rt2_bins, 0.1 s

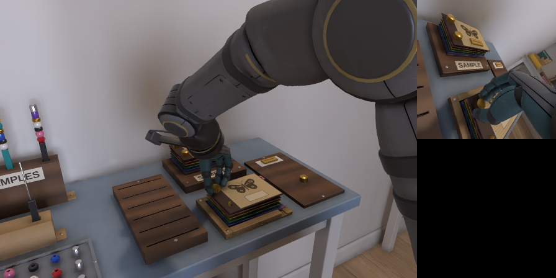R 497 -38 61, 0 0 -100, 41 -91 0, 25, tips 13 21 104, 20 59 106, 5 58 105. Base. Camera 48 268 399, 77 -50 -40, -55 -84 -2

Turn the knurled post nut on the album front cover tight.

0 128 128 127 129 128 166 174 128 128 128 128 128 128 128 128 128 128 128 128
